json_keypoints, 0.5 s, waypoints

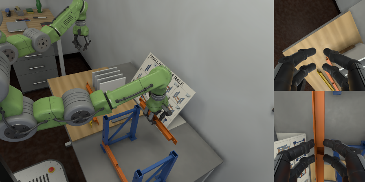R 623 -264 218, 15 0 -99, -99 -1 -15, 12, tips 19 -14 145, 18 15 146, -18 14 146, -18 -14 145. L 518 413 238, 0 0 -100, 84 -55 0, 14, tips 18 15 147, 18 -15 147, -18 -14 147, -18 15 146. Base. Camera 176 -666 872, 46 60 -65, 85 -51 13
{"right": {"points": [604.8, -264.0, 336.3, 638.8, -263.6, 220.0, 606.6, -263.9, 215.2], "thumb": [18.5, -13.7, 145.1], "index": [18.4, 14.7, 145.6], "middle": [-18.4, 14.4, 145.7], "ring": [-18.4, -14.1, 145.1]}, "left": {"points": [517.4, 413.8, 357.9, 531.9, 404.1, 238.0, 503.3, 422.8, 237.9], "thumb": [18.4, 15.4, 146.9], "index": [18.4, -14.8, 146.9], "middle": [-18.4, -14.4, 146.6], "ring": [-18.4, 14.7, 146.4]}, "base": [0.0, 0.0, 0.000]}

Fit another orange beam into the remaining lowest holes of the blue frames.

{"right": {"points": [594.5, -314.0, 220.3, 623.3, -314.4, 103.4, 603.6, -314.5, 100.2], "thumb": [18.5, 6.7, 134.9], "index": [18.4, -18.2, 126.6], "middle": [-18.4, -18.5, 125.8], "ring": [-18.4, 15.0, 130.0]}, "left": {"points": [517.5, 414.0, 357.8, 531.9, 404.2, 237.9, 503.1, 422.9, 237.8], "thumb": [18.4, 15.3, 146.9], "index": [18.4, -14.6, 146.5], "middle": [-18.4, -14.6, 146.3], "ring": [-18.4, 14.4, 146.4]}}
